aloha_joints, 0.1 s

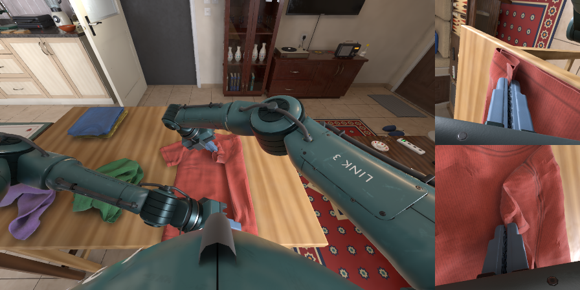R joints 87 -20 -119 42 85 -92 60, 537 16 831, 18 -52 -83, 0 -85 53, 2. L joints 76 37 -116 132 32 -24 -59, 255 -46 830, 1 -79 -61, 0 61 -79, 3. Torso joints 349. Base. Head 0 45. Camera 111 0 1280, 71 0 -71, 0 -100 0
[1.321, 0.642, -2.021, 2.301, 0.558, -0.423, -1.028, 0.02, 1.525, -0.344, -2.075, 0.728, 1.479, -1.612, 1.042, 0.02, 0.349, 0.000, 0.000, 0.000, 0.000, 0.787]

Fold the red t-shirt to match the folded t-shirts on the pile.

[1.320, 0.642, -2.021, 2.300, 0.557, -0.423, -1.028, 0.01, 1.526, -0.341, -2.073, 0.733, 1.481, -1.613, 1.033, 0.00, 0.349, 0.000, 0.000, 0.000, 0.000, 0.787]
